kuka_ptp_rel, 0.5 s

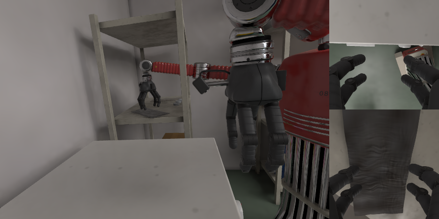R joints 110 40 -89 35 -91 101 -32, 668 -500 941, 0 0 -100, -89 -46 0, 78, tips 18 -47 146, 18 47 147, -18 47 147, -18 -47 147. L joints 114 41 -87 81 -81 104 -71, 598 266 983, 0 0 -100, -37 -93 0, 61, tips 18 39 147, 18 -38 147, -18 -38 147, -18 38 147. Torso joints 296. Camera 790 500 1130, -20 -96 -21, -97 22 -9

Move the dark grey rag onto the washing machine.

R: PTP_REL {A1 -0.37, A2 -1.65, A3 0.00, A4 -2.77, A5 -0.11, A6 -0.47, A7 2.14}
L: PTP_REL {A1 0.04, A2 0.00, A3 0.01, A4 0.09, A5 0.01, A6 0.02, A7 0.09}
L: GRIP(61.4)
